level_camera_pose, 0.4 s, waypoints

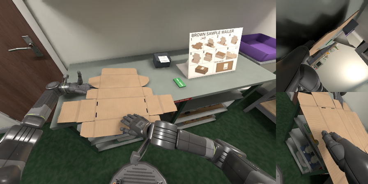R -7 511 175, 0 100 0, -69 0 72, 29, tips 56 104 74, 27 143 96, 5 152 102, -18 145 98, -39 121 88. L -263 403 453, 79 -61 6, -60 -78 -16, 96, tips 17 31 114, 27 -143 97, 4 -153 102, -18 -145 98, -38 -123 85. Base. Head 3 45. Camera 1358, 0 75 66, 100 0 0
R498628294500600500431500572029t500500500i500500500m500500500r500500500l500500500 L434601363579439506440422484096t500500500i500500500m500500500r500500500l500500500 B500500500 E500500

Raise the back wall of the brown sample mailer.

R493623316500600500431500572030i500501500m500501500l499502497 L434601363579439506440422485096m501500500r500501500l500499499
